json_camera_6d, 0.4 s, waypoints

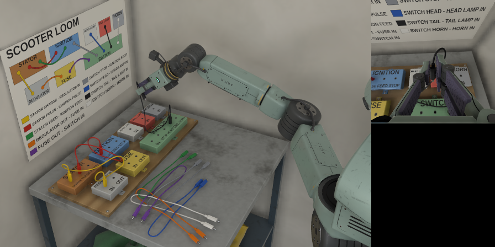R -144 -115 1467, -66 33 67, 51 -45 73, 10. Base. Camera 892, -1 -83 -56
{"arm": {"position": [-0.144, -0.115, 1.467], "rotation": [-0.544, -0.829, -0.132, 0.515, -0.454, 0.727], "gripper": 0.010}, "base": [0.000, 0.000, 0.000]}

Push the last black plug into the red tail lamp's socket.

{"arm": {"position": [-0.166, -0.078, 1.533], "rotation": [-0.509, -0.832, -0.221, 0.483, -0.489, 0.727], "gripper": 0.000}, "base": [0.000, 0.000, 0.000]}
